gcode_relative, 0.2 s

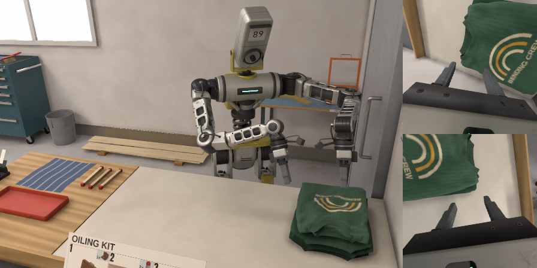R 536 46 1012, 50 12 -86, 82 -38 42, 63. L 627 219 1036, 37 -8 -92, -82 43 -37, 63. Base. Camera 1659 -383 1729, -91 9 -40, 11 99 -4

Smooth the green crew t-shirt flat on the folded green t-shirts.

T1 G91 G1 X-21.3 Y-16.3 Z3.2 A1.0 B0.8 C0.9 S77.9
T2 G91 G1 X-16.7 Y-6.1 Z11.3 A-0.1 B2.8 C-0.9 S78.1
